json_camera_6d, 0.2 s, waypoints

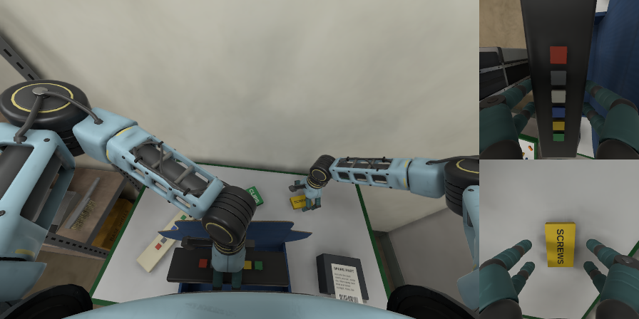R 266 160 746, 0 60 80, -20 -79 58, 75, tips 19 -45 131, 19 45 131, -19 45 131, -19 -45 131. L -26 249 426, -5 74 67, 3 -67 75, 66, tips 19 40 131, 19 -42 131, -19 -41 131, -19 41 131. Base. Head 0 53. Camera 748, 0 -60 -80
{"right": {"position": [0.266, 0.160, 0.746], "rotation": [-0.980, 0.158, -0.118, -0.198, -0.787, 0.584], "gripper": 0.075, "thumb": [0.019, -0.045, 0.131], "index": [0.019, 0.045, 0.131], "middle": [-0.019, 0.045, 0.131], "ring": [-0.019, -0.045, 0.131]}, "left": {"position": [-0.026, 0.249, 0.426], "rotation": [-0.998, -0.057, -0.015, 0.027, -0.665, 0.746], "gripper": 0.066, "thumb": [0.019, 0.040, 0.131], "index": [0.019, -0.042, 0.131], "middle": [-0.019, -0.041, 0.131], "ring": [-0.019, 0.041, 0.131]}, "base": [0.000, 0.000, 0.000], "head": [0.001, 0.929]}

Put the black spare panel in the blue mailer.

{"right": {"position": [0.266, 0.160, 0.747], "rotation": [-0.980, 0.160, -0.119, -0.199, -0.787, 0.584], "gripper": 0.075, "thumb": [0.019, -0.045, 0.131], "index": [0.019, 0.046, 0.131], "middle": [-0.019, 0.046, 0.131], "ring": [-0.019, -0.046, 0.131]}, "left": {"position": [-0.019, 0.299, 0.489], "rotation": [-0.999, -0.038, -0.001, 0.027, -0.724, 0.689], "gripper": 0.051, "thumb": [0.019, 0.020, 0.128], "index": [0.019, -0.011, 0.126], "middle": [-0.019, -0.011, 0.126], "ring": [-0.019, 0.012, 0.126]}, "base": [0.000, 0.000, 0.000], "head": [0.003, 0.927]}
